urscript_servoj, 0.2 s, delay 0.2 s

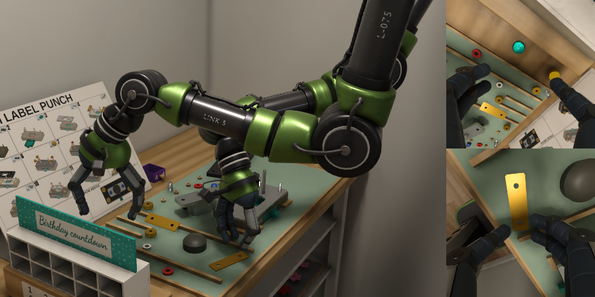R joints -48 21 59 37 -95 68, 352 181 56, 0 0 -100, 93 -36 1, 23, tips 0 -21 146, 12 19 147, -12 20 147. L joints 15 2 101 -10 -64 -165, 525 357 151, 0 0 -100, 87 48 0, 73, tips 0 45 145, 12 -44 146, -12 -44 146. Torso joints 786. Base. Camera -110 1019 630, 48 -80 -37, -85 -52 2
servoj([-0.8425, 0.3726, 1.0351, 0.6443, -1.6648, 1.1900]) # right
rq_move(208) # right
set_thumb([0.000, -0.021, 0.146]) # right
set_index([0.012, 0.019, 0.147]) # right
set_middle([-0.012, 0.020, 0.147]) # right
servoj([0.2620, 0.0366, 1.7610, -0.1697, -1.1153, -2.8749]) # left
rq_move(108) # left
set_thumb([0.000, 0.045, 0.145]) # left
set_index([0.012, -0.044, 0.146]) # left
set_middle([-0.012, -0.044, 0.146]) # left
set_torso([0.786])
set_base([0.000, 0.000, 0.0000])

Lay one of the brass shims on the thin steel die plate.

servoj([-0.8428, 0.3931, 0.9484, 0.6415, -1.6116, 1.1503]) # right
set_index([0.012, 0.020, 0.147]) # right
set_middle([-0.012, 0.019, 0.147]) # right
set_thumb([0.000, 0.045, 0.146]) # left
set_middle([-0.012, -0.045, 0.147]) # left
set_base([0.000, 0.000, 0.0001])
